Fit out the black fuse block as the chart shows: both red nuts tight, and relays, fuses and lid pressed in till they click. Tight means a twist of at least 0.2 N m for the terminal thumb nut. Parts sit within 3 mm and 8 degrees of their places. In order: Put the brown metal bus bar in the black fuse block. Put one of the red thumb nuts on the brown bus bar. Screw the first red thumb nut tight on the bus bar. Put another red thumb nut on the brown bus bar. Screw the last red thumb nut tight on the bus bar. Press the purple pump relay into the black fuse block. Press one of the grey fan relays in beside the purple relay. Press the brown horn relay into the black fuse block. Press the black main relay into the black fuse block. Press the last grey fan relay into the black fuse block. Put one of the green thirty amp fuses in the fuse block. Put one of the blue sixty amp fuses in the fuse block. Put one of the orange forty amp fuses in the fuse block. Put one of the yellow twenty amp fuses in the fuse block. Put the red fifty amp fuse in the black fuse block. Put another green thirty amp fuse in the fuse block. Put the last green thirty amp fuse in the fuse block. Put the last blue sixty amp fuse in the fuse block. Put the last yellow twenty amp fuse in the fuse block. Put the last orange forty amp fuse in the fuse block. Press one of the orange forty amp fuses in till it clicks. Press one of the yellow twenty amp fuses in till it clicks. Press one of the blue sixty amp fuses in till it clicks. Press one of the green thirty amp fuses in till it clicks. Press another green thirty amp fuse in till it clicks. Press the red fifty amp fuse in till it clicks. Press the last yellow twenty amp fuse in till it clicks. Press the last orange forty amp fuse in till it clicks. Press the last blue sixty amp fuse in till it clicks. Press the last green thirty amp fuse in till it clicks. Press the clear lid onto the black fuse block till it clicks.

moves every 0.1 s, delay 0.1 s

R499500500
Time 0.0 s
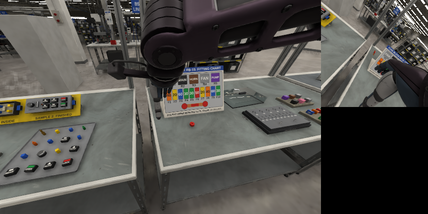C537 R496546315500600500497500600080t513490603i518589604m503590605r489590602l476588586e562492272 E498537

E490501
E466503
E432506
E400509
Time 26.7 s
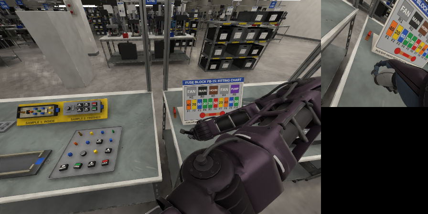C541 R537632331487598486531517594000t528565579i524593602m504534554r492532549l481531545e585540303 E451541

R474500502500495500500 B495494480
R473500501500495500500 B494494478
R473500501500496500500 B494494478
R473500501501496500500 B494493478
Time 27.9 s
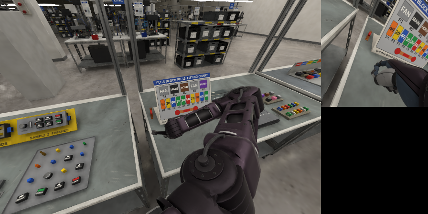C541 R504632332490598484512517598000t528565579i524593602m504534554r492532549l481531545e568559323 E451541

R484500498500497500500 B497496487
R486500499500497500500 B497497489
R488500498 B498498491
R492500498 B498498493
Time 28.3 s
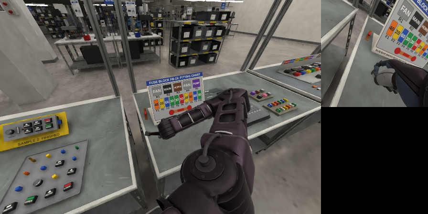C541 R498632331491598483507517598000t528565579i524593602m504534554r492532549l481531545e563562327 E451541

R495500499
R497499499500499500500 B500499499
R496499499e497497503 B500500498
R494500498500499500500e493495505 B499499496
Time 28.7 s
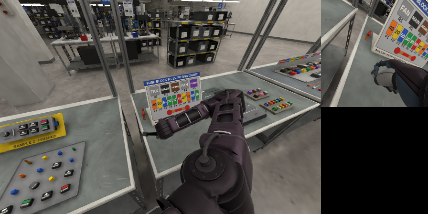C541 R496631331491598483507517598000t528565579i524593602m504534554r492532549l481531545e561562328 E451541

R491500497501499500500e490496507 B499498493
R489500496500498500500e489496508 B499496491
R487500497500497500500e485497508 B498495488
R484500496500497500500e482496510 B498495486
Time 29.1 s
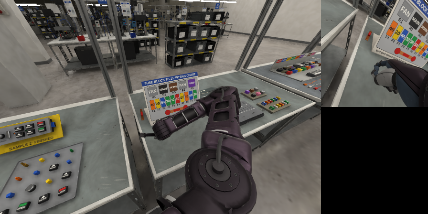C541 R492632330491598483504517598000t528565579i524593602m504534554r492532549l481531545e557561331 E451541

R482500494500497500500e478495511 B498495484
R479499493500497500500e474494511 B497494482
R477499493500496500500e473495510 B496493481
R477499493500495500500e472495509 B497492479
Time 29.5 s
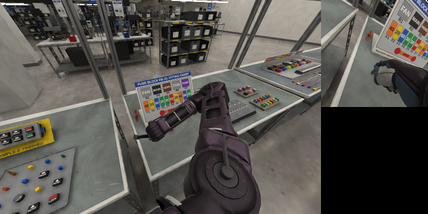C541 R484632328492598483500517599000t528565579i524593602m504534554r492532549l481531545e546558336 E451541

R476500492500495500500e471497508 B497492478
R474500491500496500500e470499507 B496492478
R474500489500496500500e470498506 B496492478
R475499489500495501500e472496504 B497492477
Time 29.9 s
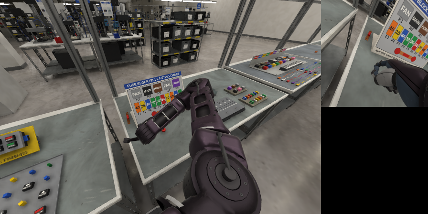C541 R474632325493598482493517598000t528565579i524593602m504534554r492532549l481531545e532557339 E451541

R475499489500495500500 B497492477
R476500490500496500500 B496492478
R477500489500496500500 B496492478
R480499489500496500500 B497493480
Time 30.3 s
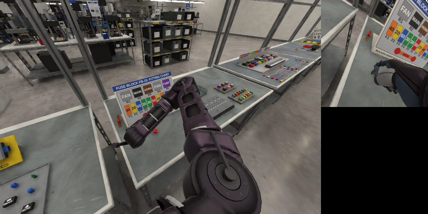C541 R463632320494598482486517598000t528565579i524593602m504534554r492532549l481531545e520557340 E451541

R480499489500496500500 B497494481
R481500490500496500500e479498498 B497494483
R484500491500497500500 B498494484
R486499492500497501500 B498495486
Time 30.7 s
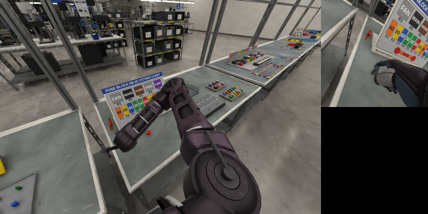C541 R455632317496598482481517597000t528565579i524593602m504534554r492532549l481531545e511557340 E451541

R489500493 B498496489
R491499494500498500500 B499497492
R493499495 B499498494
B499499496
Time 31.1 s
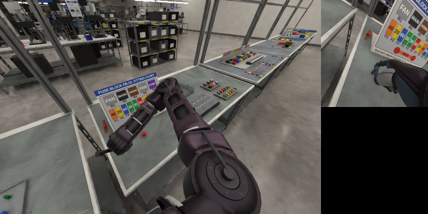C541 R451632314496598481477517596000t528565579i524593602m504534554r492532549l481531545e506557339 E451541

R499500498
hold
hold
R491500500502504499500e483493496
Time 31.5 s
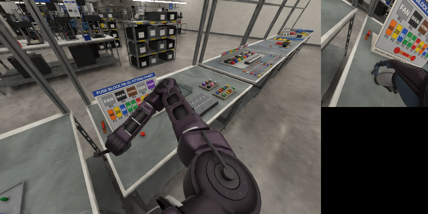C541 R450632314496598481477517596000t528565579i524593602m504534554r492532549l481531545e505557339 E451541

R482501502504508498500e467486492
R473501504505512496500
R468502505506515496500e451484480
R466502505507516496500e448483474
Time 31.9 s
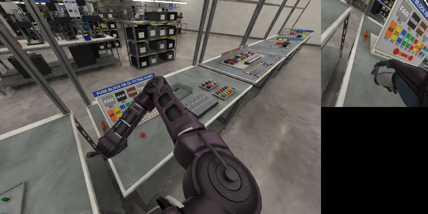C541 R442633316498599487492513599000t528565579i524593602m504534554r492532549l481531545e488552333 E451541

R465501506507516496500e452489471
R463503512507514496500e456494469
R462504519506512496500e464504472
R464505526504508498500e479513482
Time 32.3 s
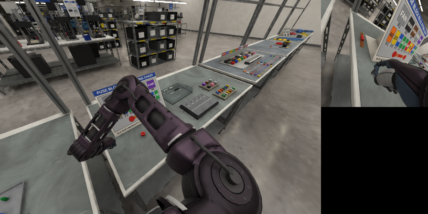C541 R427634321502600497514503599000t528565579i524593602m504534554r492532549l481531545e469549321 E451541

R468506531e486518488
R472506533501501500500
R475506532
R478506528
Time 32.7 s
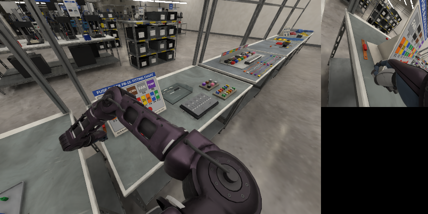C541 R413636334504600499520501598000t528565579i524593602m504534554r492532549l481531545e464557315 E451541

R481505524
R490503514
R498501505
hold
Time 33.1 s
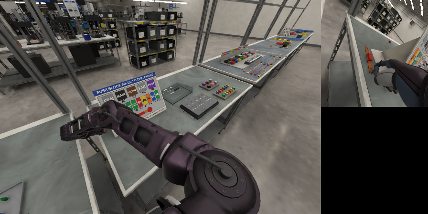C541 R407638342504600499520500598000t528565579i524593602m504534554r492532549l481531545e461563311 E451541

hold
hold
hold
R501500498
R502499498
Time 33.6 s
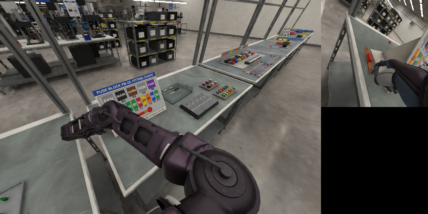C541 R407638343504600499520500598000t528565579i524593602m504534554r492532549l481531545e461563312 E451541

hold
R501499499
hold
hold
R500507498
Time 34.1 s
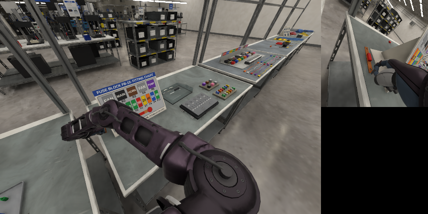C541 R407638342504600499520500598000t528565579i524593602m504534554r492532549l481531545e462563312 E451541

R499514498
R499514498
R500509498
R501508499
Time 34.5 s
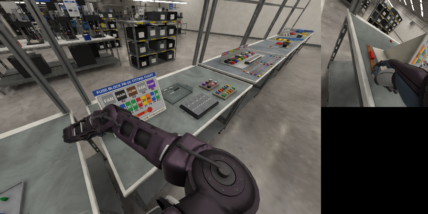C541 R407643342504600499520500598000t528565579i524593602m504534554r492532549l481531545e461568310 E451541

R501507498
R503506494
R506504491499500500500i500497501
R509503490498500501500
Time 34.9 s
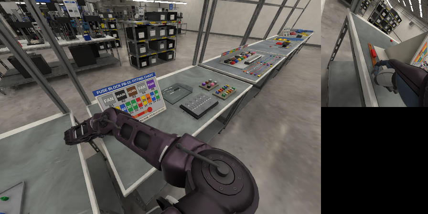C541 R407645341503600500520499598000t528565579i525598600m504534554r492532549l481531545e461568311 E451541

R510502488i499495502
R512502484497500501500i498492504
R515501480i498491504
R517501478497500501500i498489504
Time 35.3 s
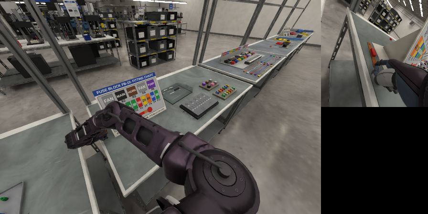C541 R412645336501600499519500598000t528565579i526599599m504534554r492532549l481531545e464564315 E451541

R517502478i498489504e507488508
R518502478497501501500i497489504
R518502477496501500500
R518502478496500500500
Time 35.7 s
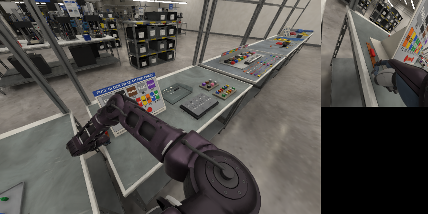C541 R418645328499600498520502598000t528565579i526596600m504534554r492532549l481531545e467559319 E451541

R518502479496500500500i496489504
R520503479496500500500i496489504
R522503481i496488504
R523503484496499500500i496487504e509495508
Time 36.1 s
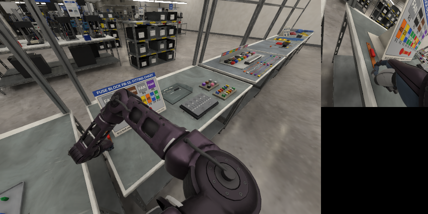C541 R426644320498600496519504598000t528565579i526596600m504534554r492532549l481531545e470557322 E451541

R524503486i496487504e506490506
R526503488496500499500i496487504
R528504490496500499500i495487504
R528504493496500499500
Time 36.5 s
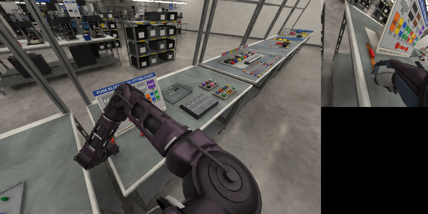C541 R435644315498600495517506598000t528565579i525593602m504534554r492532549l481531545e473554324 E451541

R527504495496500499500e510494507
R526504496496500499500e510493507
R525503497i497492502e513496509
R525504497497500499500e513499509
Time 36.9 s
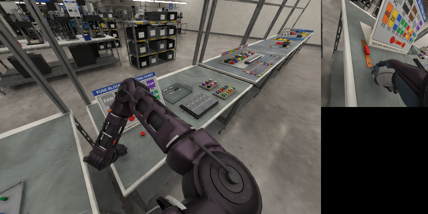C541 R446644314498600493516507598000t528565579i523587604m504534554r492532549l481531545e478551327 E451541

R524502497497500499500
R516492498
R507481498i498495501
R501474498i502506499
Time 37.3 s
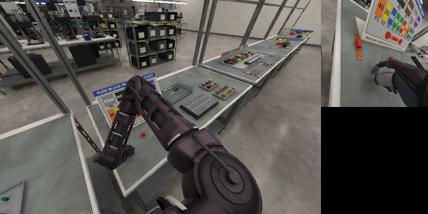C541 R453642313498600491516509598000t528565579i520581605m504534554r492532549l481531545e482548329 E451541

R500475498i503509498
R500484498i503509498
Ri502506498
hold
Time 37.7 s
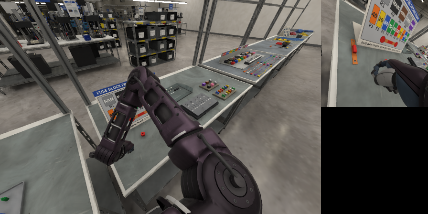C541 R454633313498600490516510598000t528565579i523590603m504534554r492532549l481531545e484543330 E451541

hold
hold
R500491499e502490499
R500482499e501479496
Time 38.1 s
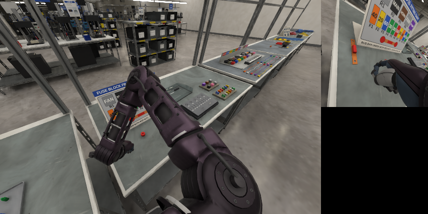C541 R454633313498599490516510598000t528565579i524592602m504534554r492532549l481531545e484541330 E451541

R500480499e499474493
R499483498e501479495
R500489498e503489498
R500496499e502496500
